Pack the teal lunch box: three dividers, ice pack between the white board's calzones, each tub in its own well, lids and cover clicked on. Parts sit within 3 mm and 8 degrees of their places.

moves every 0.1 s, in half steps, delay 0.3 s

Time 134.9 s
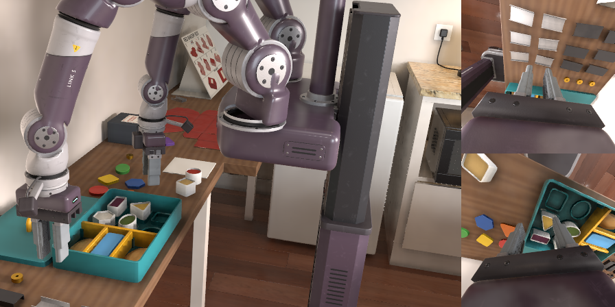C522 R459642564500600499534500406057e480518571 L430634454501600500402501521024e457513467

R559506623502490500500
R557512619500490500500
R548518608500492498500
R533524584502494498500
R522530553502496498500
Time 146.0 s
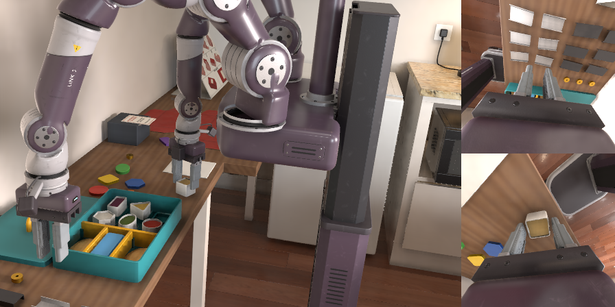C522 R478661594501600500580499440054e486534593 L429634454501600500402501521024e458514468

hold
R502498500500500500460
R502498500500500500460
R502500500500500500460
R502500500500500500490
R502490500500500500490
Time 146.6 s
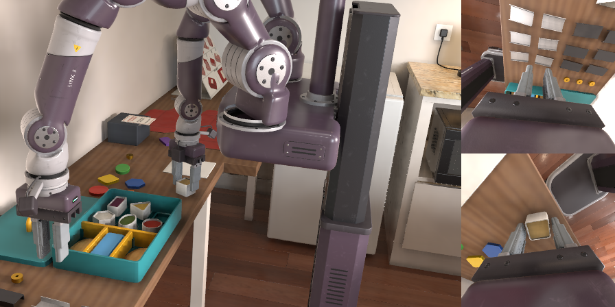C522 R478662594501600500580499440049e486535593 L430634454501600500402501521024e458514468

R502474502500500500490
R502448502
R502418500
R496410477500516500500
R489426438500542500500
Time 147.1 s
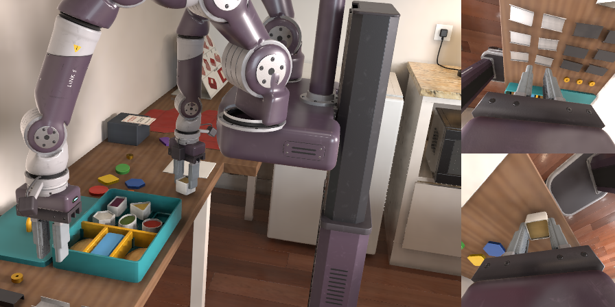C522 R478660594501600500580499440041e486533593 L429634454501600500402501521024e458514468

R480454407498562500500
R479478395498574500500e451476416 Le500502500
R481496397498578500500e443492411 Le502500500
R483506402500578500500e465506414
R479508401500574500500e508516424
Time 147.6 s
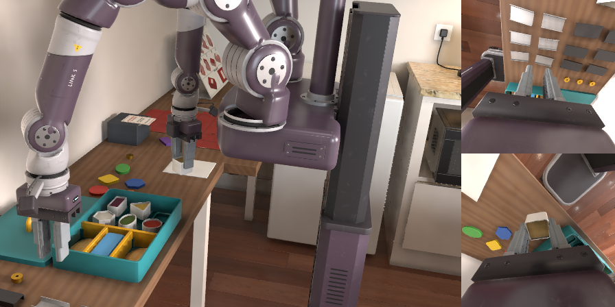C522 R475641583500600501562501421041e487515584 L430633454501600500402501521024e458514468

R475510401500570502500e521522436 Le500502500
R485520418498558502500
R490530445498540502500
R495530471498522500500
R497524490498510500500
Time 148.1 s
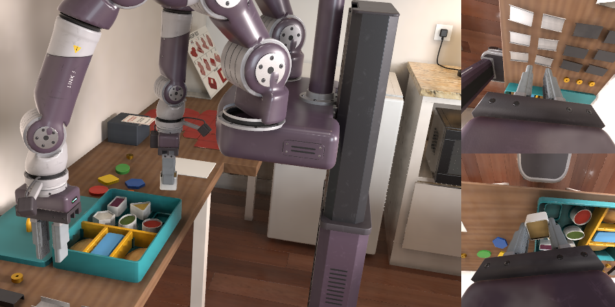C522 R469642557501600501499501400041e482516563 L429634454501600500402501521024e458514468

R500514498
R504506502
hold
hold
hold
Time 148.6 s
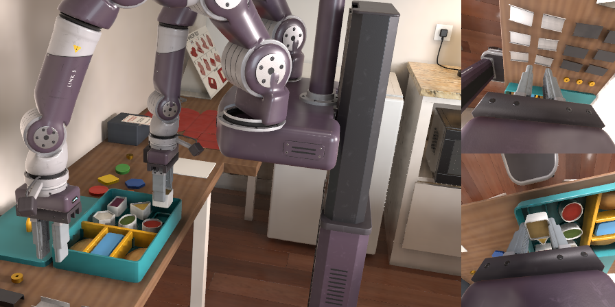C522 R467649549501600500479501402041e480523557 L429634454501600500402501521024e458514468

hold
R502510500
R502520500500500502500
R502530500
R502534502
R502532502
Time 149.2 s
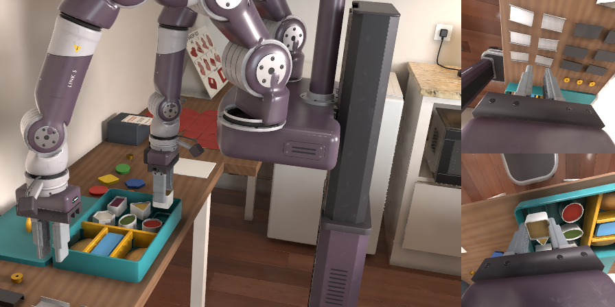C522 R467650549501600500479500402041e480524557 L430634454501600500402501521024e458514468

R502524502
R504518502
R502514500
R502512500
R502508500
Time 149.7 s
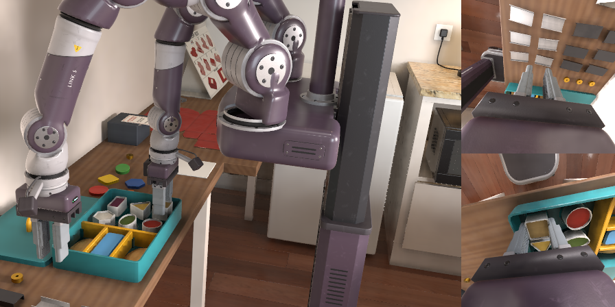C522 R467658549500600500479500402041e478532556 L429634454501600500402501521024e458514468

R502504502
hold
hold
R502500502500500500511
hold
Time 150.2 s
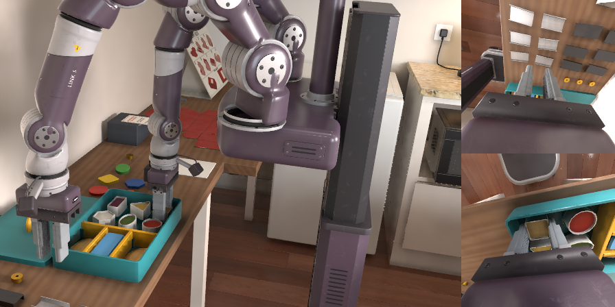C522 R467661549500600500479500402041e477535555 L430634454501600500402501521024e458514468

hold
hold
R502488500e513492507 Le498500500
R502470500
R500440502
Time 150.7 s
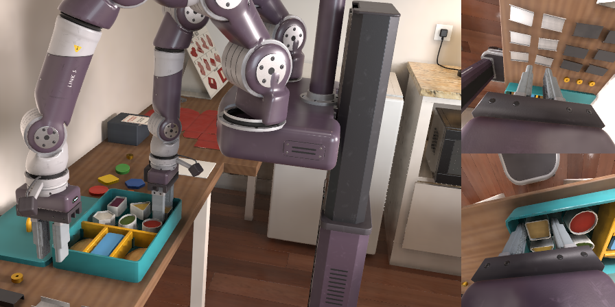C522 R467662549500600500479500402052e477535555 L430634454501600500402501521024e458514468

R497408506500498500500
R477412530500488500500
R442450566500474500500
R415492593500462498500
R406518604502454498500
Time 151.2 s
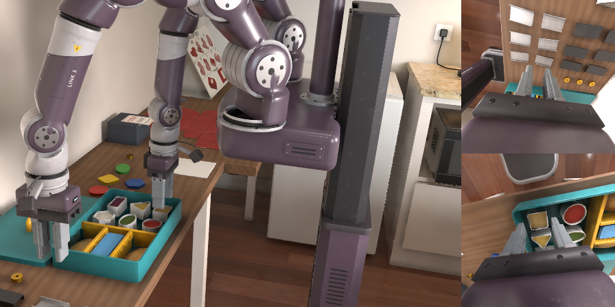C522 R467650550500600500480500402052e481524558 L430634454501600500402501521024e458514468

R410532601502454500500
R417538594502458502500
R438544574502466502500
R462548548504478502500
R483542526504488502500
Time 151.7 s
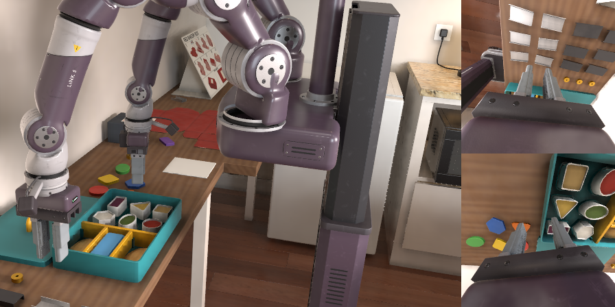C522 R447648571501600499513499401052e472525576 L429634454501600500402501521024e458514468

R493526509
R500514504
R502506502500500500500
R504502502
hold
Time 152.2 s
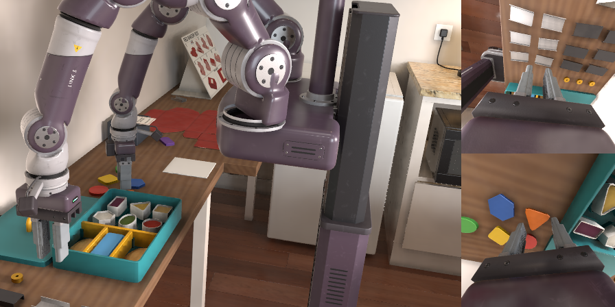C522 R437658582501600500530500405052e465536584 L430634454501600500402501521024e458514468

hold
hold
R502500500500500500512
hold
hold
hold
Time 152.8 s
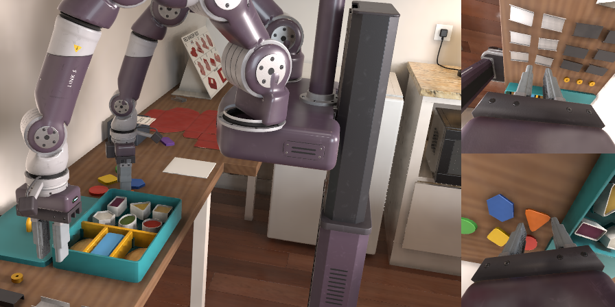C522 R437659582501600500530500405052e465537584 L430634454501600500402501521024e458514468

R502502502
R504508502
R504518500
R504528500500498502500
R502530500
R502524502
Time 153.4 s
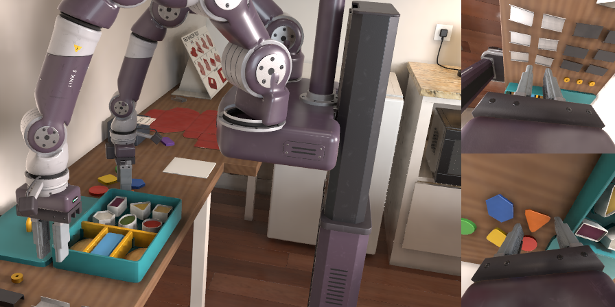C522 R437660582501600500530500405064e465538584 L430634454501600500402501521024e458514468

R502514502
hold
R502502500
hold
hold
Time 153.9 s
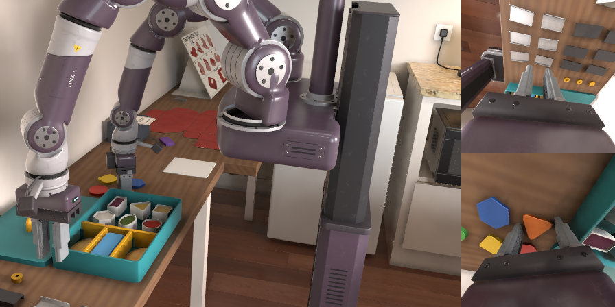C522 R437667582500600500531500405064e464544584 L429634454501600500402501521024e458514468

hold
R502498502500500500460
R502498502500500500460
R502498500500500500460
R502498500500500500490
R502490500500500500490
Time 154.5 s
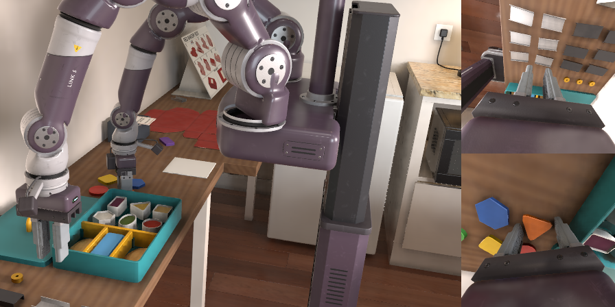C522 R437667582500600500531500405060e464545583 L430634454501600500402501521024e458514468

R502476502500500500490
R502450502
R504420502
R512408483
R527416453
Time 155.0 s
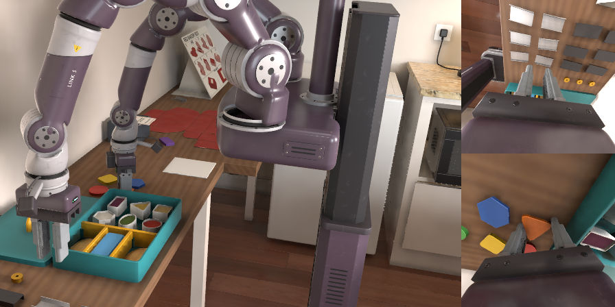C522 R437665581500600500531500405052e464543583 L429634454501600500402501521024e458514468

R543442422
R553472401
R558500396
R555516401
R543528424
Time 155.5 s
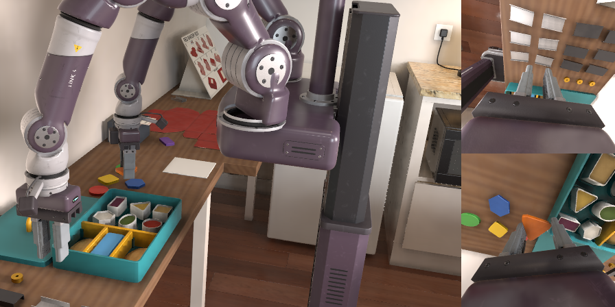C522 R442646573499600501531501405052e471524577 L430633454501600500402501521024e458514468

R527536455496500500500
R514536479
R507526495
R502512500
R502504500
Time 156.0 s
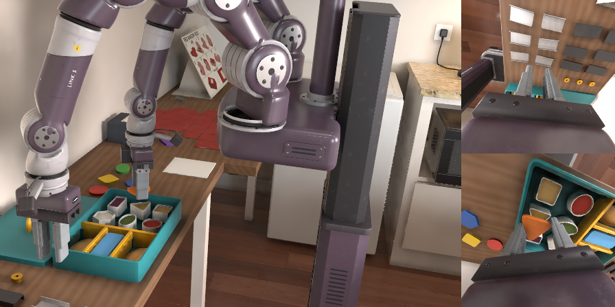C522 R453650552500600501531501405052e475527562 L430634454501600500402501521024e458514468

R502502500
hold
hold
hold
R502508502
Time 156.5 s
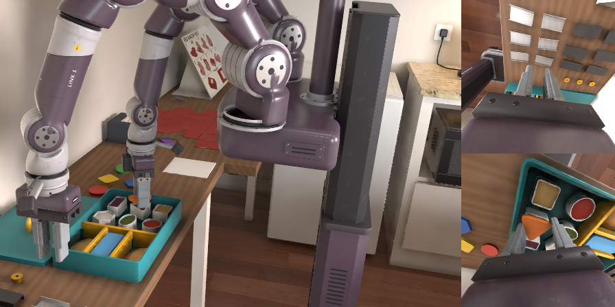C522 R453654551500600500531500405052e474531561 L430634454501600500402501521024e458514468

R502518500
R502518500
R502512500
R502510502
R500510502
R500508502
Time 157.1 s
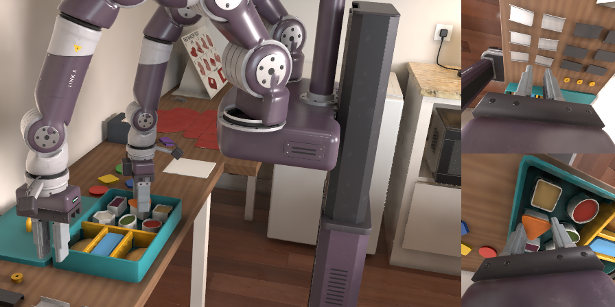C522 R453657551500600500531500405052e474533560 L430634454501600500402501521024e458514468

R500510502
R500506502
R500500500
hold
hold
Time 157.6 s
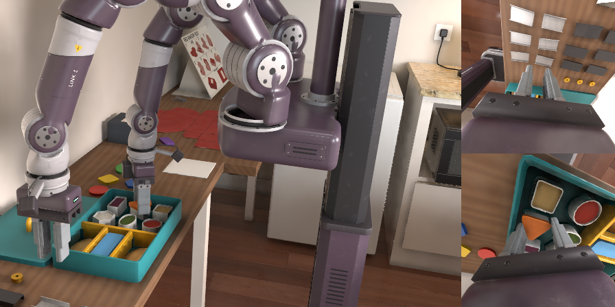C522 R454659551500600500531500405052e473535560 L430633454501600500402501521024e458514468

R500500502
hold
R502498500500500500500
hold
hold
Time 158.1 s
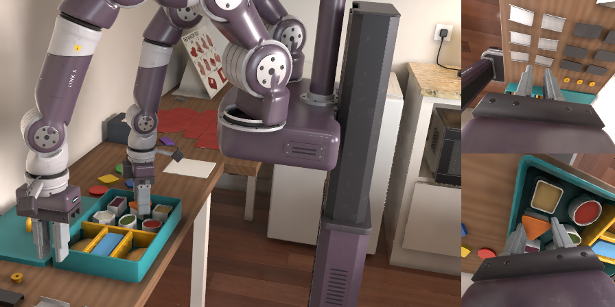C522 R454659551501600500531500405052e473535560 L430634454501600500402501521024e458514468

hold
R502498502500500500511
hold
hold
hold
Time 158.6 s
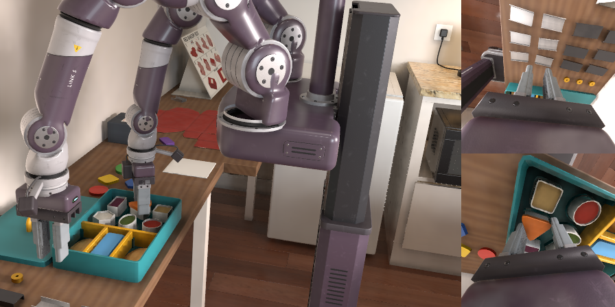C522 R454659551501600500531500405052e473534560 L430634454501600500402501521024e458514468

hold
R502484500500500502500
R500464502
R494438517500492500500
R489422541500482500500
R477440578500466500500
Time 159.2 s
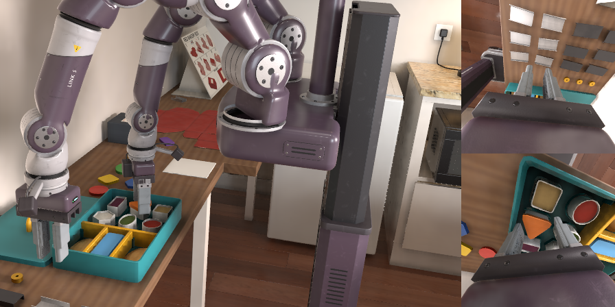C522 R454656551500600500531500405063e474533560 L429634454501600500402501521024e458514468

R463474613500448500500
R455500634500436498500
R455510638502428498500
R457514638502424500500
R457514638502420502500
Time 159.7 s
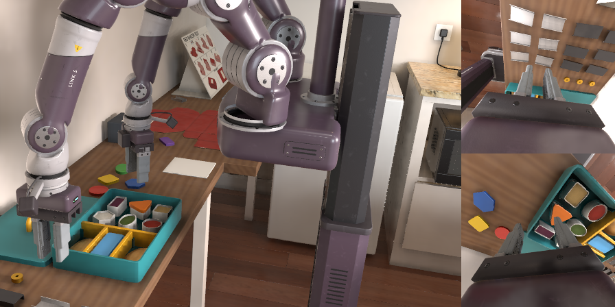C522 R447644568500600499558499418063e474521572 L430633454501600500402501521024e458514468

R457516638502422502500
R457516638504424500500
R457522632504432500500
R461530620502442502500
R472538589502458502500
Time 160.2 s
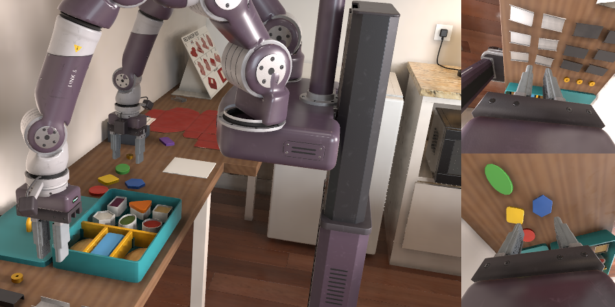C522 R435648603501600498596499473063e468528597 L430633454501600500402501521024e458514468

R486542555502472502500
R495534526504486502500
R499522510502494502500
R502512502
hold
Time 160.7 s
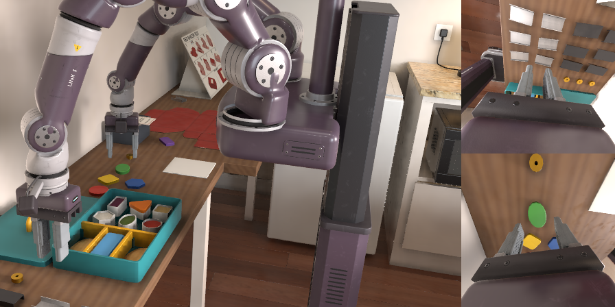C522 R427657626501600499599499513063e465541613 L430633454501600500402501521024e458514468

R502502500
hold
hold
hold
hold
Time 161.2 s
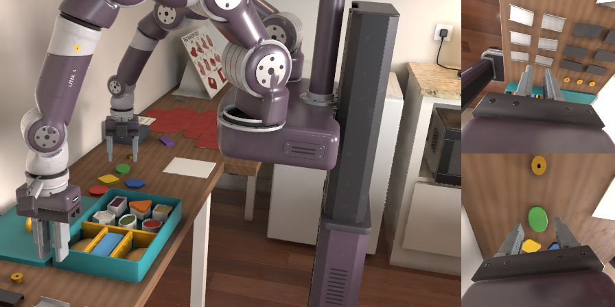C522 R427659626501600499599499515063e465544613 L430633454501600500402501521024e458514468

R502506500500500500492
R502514500
R502524500500498500500
R500528500
R502524500
R502518500
R502510500
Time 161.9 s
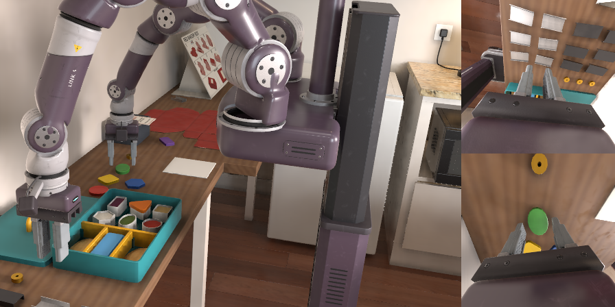C522 R427663626501600499599499516055e464547613 L430633454501600500402501521024e458514468

hold
R502500500
hold
hold
hold
R502498500500500500460
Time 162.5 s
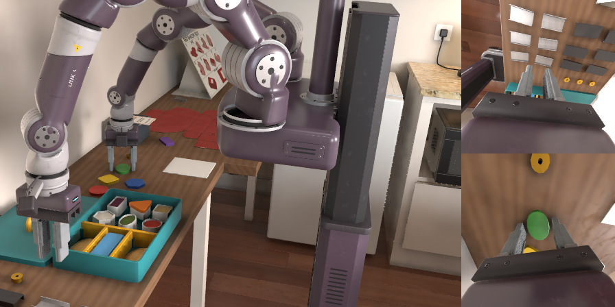C522 R427667626501600499599499516055e464552613 L430633454501600500402501521024e458514468

R502498500500500500460
R502498500500500500460
R502498500500500500490
R502490500500500500490
R502472500500500500490
R502444500
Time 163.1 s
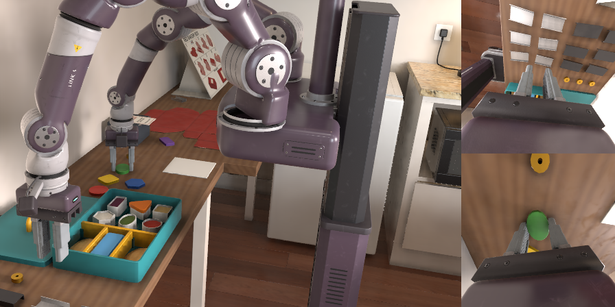C522 R427667626501600499599499516042e464552613 L430633454501600500402501521024e458514468

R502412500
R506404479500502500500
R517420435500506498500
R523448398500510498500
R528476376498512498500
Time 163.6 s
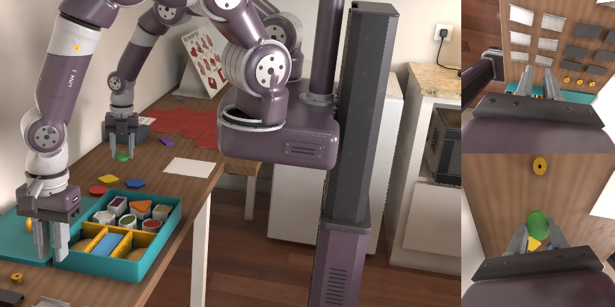C522 R427653626500600500599500515042e465541613 L430634454501600500402501521024e458514468

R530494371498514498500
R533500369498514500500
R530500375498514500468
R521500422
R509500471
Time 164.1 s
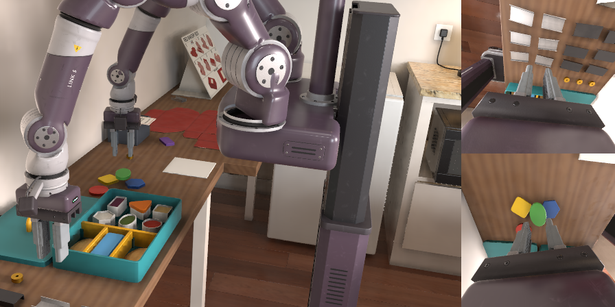C522 R433645598501600501600499505032e467526597 L430634454501600500402501521024e458514468

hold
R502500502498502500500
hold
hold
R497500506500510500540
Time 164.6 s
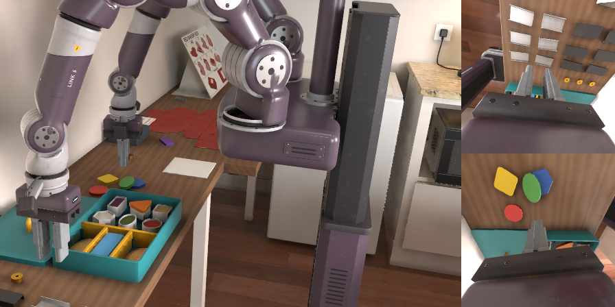C522 R436645585501600500600499500000e468525586 L430634454501600500402501521024e458514468

R492502515500526500540
R487506525500546500540
R481506528500564502522
R481506530500576502500
R481506530500582502500
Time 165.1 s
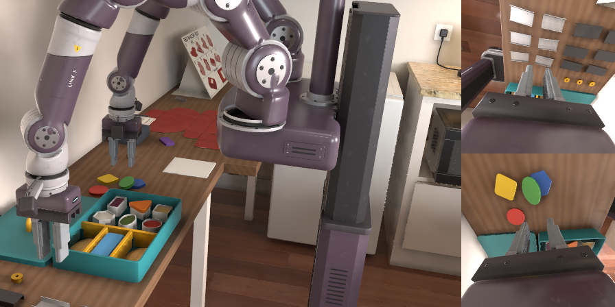C522 R435645587501600500599499487046e467526587 L430634454501600500402501521024e458514468

R483508528500582500500
R483506528500582500500
R483506526500584500500
R483506526500584502500
R483508526502584502500
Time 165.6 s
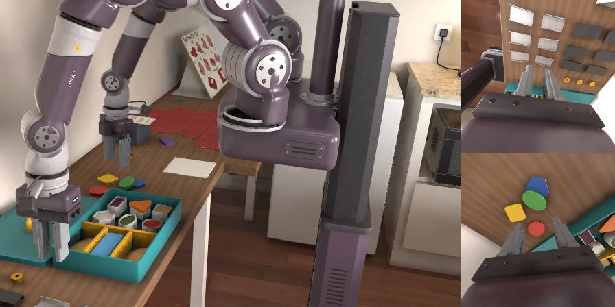C522 R429648594501600500567499426059e465529592 L430634454501600500402501521024e458514468

R485510527500584500500
R485510527500582500500
R483514526500582502500
R485520525500580502500
R488522521500572500500
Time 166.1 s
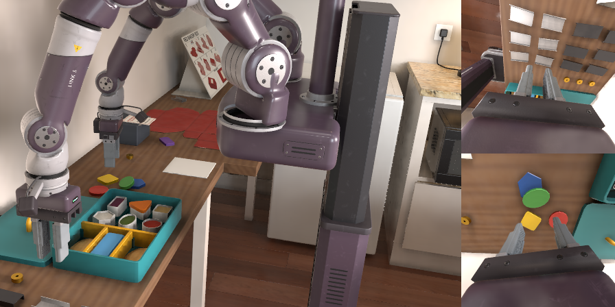C522 R425650600501600500496500400059e463534596 L430634454501600500402501521024e458514468

R493524513500556500500
R497522508502540502500
R502518504502522502500
R502514500
R502508500
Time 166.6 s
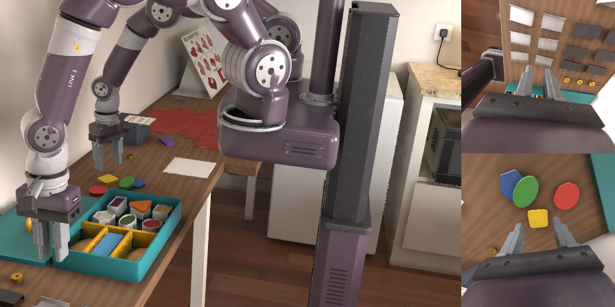C522 R421656605501600500438500421059e461541599 L430634454501600500402501521024e458514468

hold
hold
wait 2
R500508502
R500516502498498500500
R500526502
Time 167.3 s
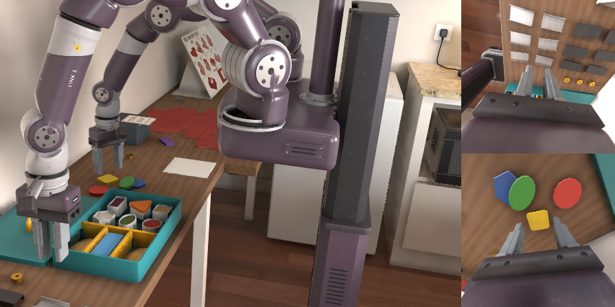C522 R421659605500600500434500425059e461544599 L430634454501600500402501521024e458514468

R502532502500498500500
R500528502
R502518502
R502508502
R504504500
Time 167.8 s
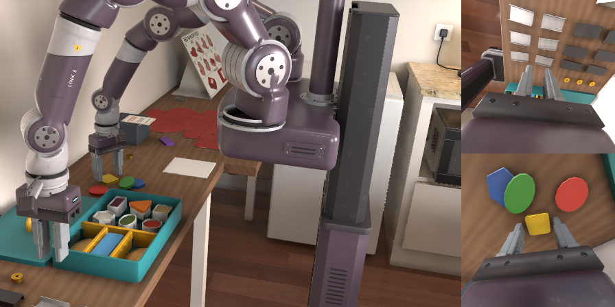C522 R421665606501600500435501424059e460549600 L430634454501600500402501521024e458514468

R502502500
hold
hold
hold
R502498500500500500460
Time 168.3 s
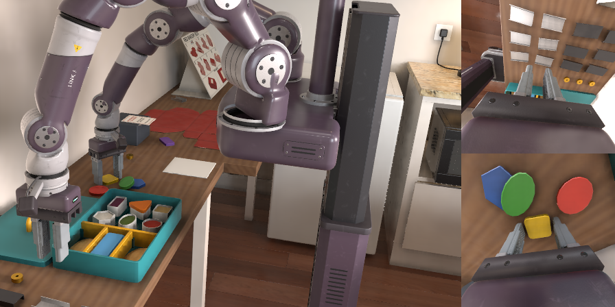C522 R421667606501600500435500424059e460552600 L430634454501600500402501521024e458514468

R502498500500500500460
R502498500500500500460
R502498502500500500490
R502488502500500500490
R502470502500500500490
R502440500
R504408498
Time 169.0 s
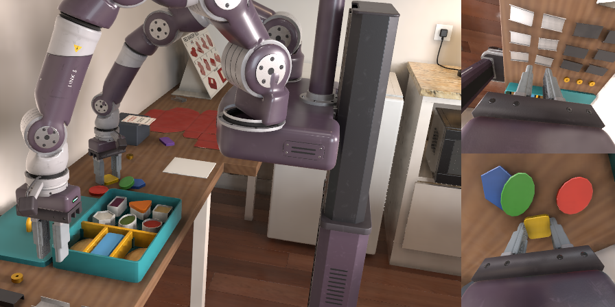C522 R421667606501600500435501424046e460552600 L430634454501600500402501521024e458514468

R523402474500494500500
R553428437500486500500
R579460406498478498500
R590482393498474498500
R590494391498472498500
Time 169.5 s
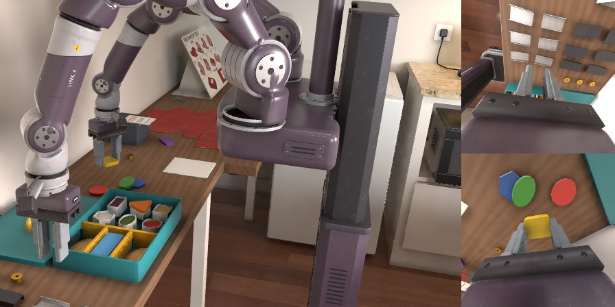C522 R422651604500600500436500423046e462536598 L430634454501600500402501521024e458514468

R590498393498472498500
R592500393498470498500
R592502391498470498500
R590508395498472498500
R585514401498476500500
